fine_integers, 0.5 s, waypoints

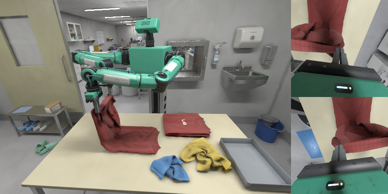R 483 -122 309, 0 0 -100, 92 39 0, 3. L 699 -35 310, 0 0 -100, 93 38 0, 4. Base. Camera 1149 507 679, -80 -42 -42, -45 89 -4
48286,-12197,30898,-17341,-26173,-10,266,69904,-3484,30981,17519,26061,53,398,0,0,0

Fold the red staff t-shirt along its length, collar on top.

48010,-11623,30921,-17342,-26172,-3,0,69717,-2886,31009,17501,26046,41,0,123,-321,-17
